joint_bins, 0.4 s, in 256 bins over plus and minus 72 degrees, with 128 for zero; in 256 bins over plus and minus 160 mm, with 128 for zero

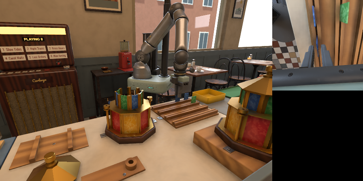R joints -105 35 -52 130 48 37 53, 227 329 60, 0 0 -100, 60 80 0, 16. Torso joints 535. Base. Camera 1059 485 362, -84 -45 -32, -46 89 -2

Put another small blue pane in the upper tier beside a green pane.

128 128 129 128 129 128 127 36 128 128 128 128
